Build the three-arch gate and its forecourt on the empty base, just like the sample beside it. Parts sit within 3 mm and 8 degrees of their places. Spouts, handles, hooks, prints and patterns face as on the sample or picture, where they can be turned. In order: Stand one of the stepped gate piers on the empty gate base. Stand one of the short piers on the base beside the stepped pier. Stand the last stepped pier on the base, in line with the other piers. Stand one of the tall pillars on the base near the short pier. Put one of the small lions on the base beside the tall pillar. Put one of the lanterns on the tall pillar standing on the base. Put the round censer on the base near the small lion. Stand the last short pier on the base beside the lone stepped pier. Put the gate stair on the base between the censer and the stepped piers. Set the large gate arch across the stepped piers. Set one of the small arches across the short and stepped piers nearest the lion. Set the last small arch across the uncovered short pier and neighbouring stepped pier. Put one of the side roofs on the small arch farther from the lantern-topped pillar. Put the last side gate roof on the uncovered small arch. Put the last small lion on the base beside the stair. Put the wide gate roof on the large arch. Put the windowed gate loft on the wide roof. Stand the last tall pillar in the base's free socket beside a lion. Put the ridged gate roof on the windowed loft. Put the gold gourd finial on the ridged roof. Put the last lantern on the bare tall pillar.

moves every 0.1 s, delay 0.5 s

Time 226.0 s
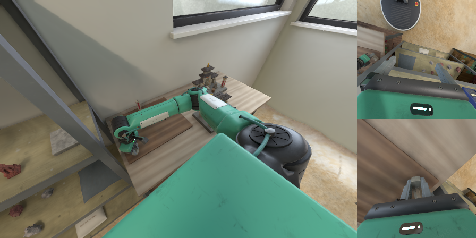C549 R438648324500600500491500400023e522589367 L401566232500600499425500433110e358532153 E459548

R530482519500519500500
R530484519500519500500
R530485519500518500500
R529485519500518500500
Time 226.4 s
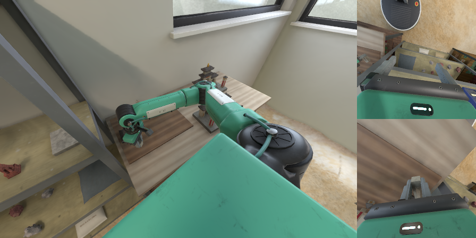C548 R447637331499600500474500403023e535584370 L401566232500600499425500433110e358532153 E459548

R528486519500518500500
R528486518500518500500
R528487518500518500500
R528487518500519500500
